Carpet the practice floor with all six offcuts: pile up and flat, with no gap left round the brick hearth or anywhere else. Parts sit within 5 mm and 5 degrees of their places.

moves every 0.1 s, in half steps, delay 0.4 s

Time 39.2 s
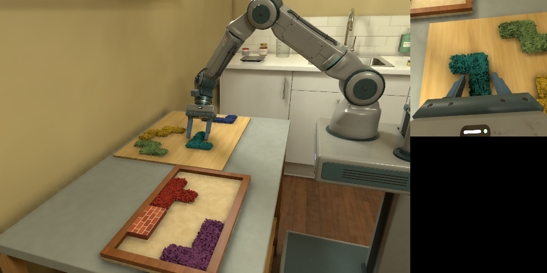C524 R488614508484583446404500529057e545502502

R500500500500500500490
R500500498500500500490
R500500498500500500490
hold
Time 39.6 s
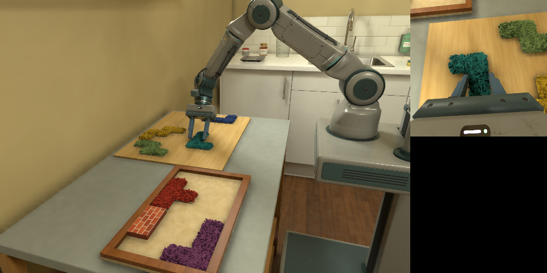C524 R488614508484583446404500529047e545502502

hold
hold
hold
hold
R500474500
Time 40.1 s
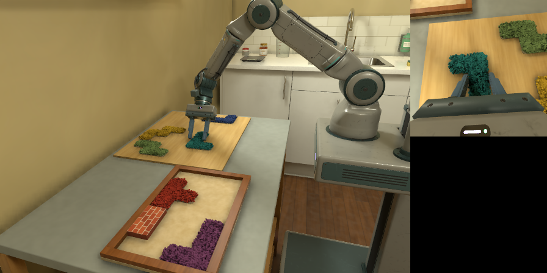C524 R488614508484583446404500529047e545502502

R500450496500502500500
R499428472500512502500
R501430444500522500500
R500452420500532500500
R499480408500538500500
R501498401498540500500
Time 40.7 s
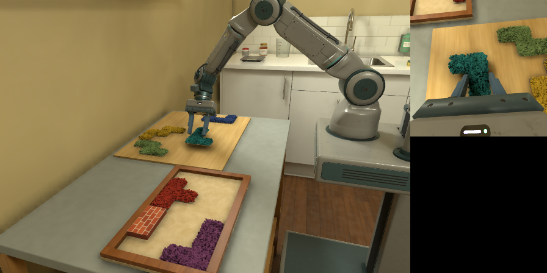C524 R488606506482583447405500532047e549496499

R501500401500540500500
R501500401500542500500
R499500402500542500500
R501500401500542500500
